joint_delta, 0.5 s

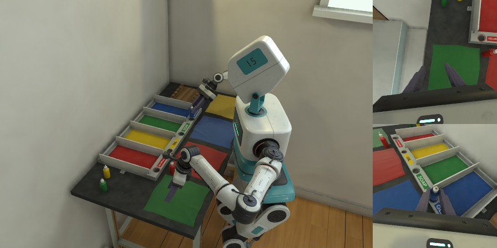R joints 77 128 -91 124 124 -40 -50, 332 -454 910, 63 32 -71, 45 -89 0, 29. L joints 100 62 -88 119 -95 84 -134, 474 254 960, 34 -6 -94, -18 -98 0, 64. Torso joints 304. Base. Camera 455 1217 2058, -4 -80 -60, -100 5 1

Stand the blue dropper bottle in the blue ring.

R499491475498491522491496 B500500500
